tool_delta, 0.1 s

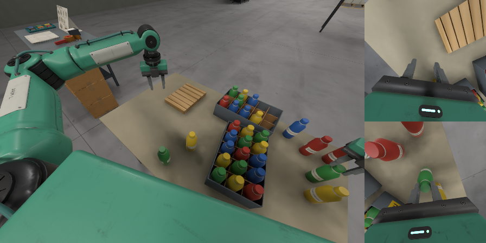R 579 454 144, 0 100 0, 50 0 -87, 28. L -123 367 514, 0 100 0, 99 0 17, 48. Base. Head 18 51. Camera 588, 0 78 62, 100 0 0

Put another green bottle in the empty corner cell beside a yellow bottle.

R500500494500500500473 B500500500 E499500
